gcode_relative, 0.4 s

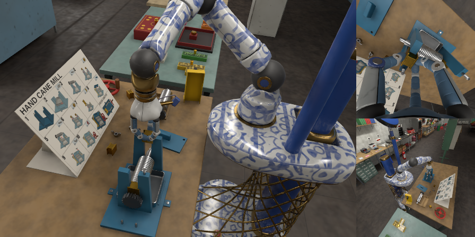R 409 264 204, -4 2 -100, -1 100 2, 14, tips 0 -32 147, 5 3 146, -6 3 146. Base. Camera 247 861 807, 9 -76 -65, -98 -19 8

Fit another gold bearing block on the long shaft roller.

G91 G1 X-0.1 Y-0.2 Z-46.2 A0.0 B0.0 C0.0 S0.0
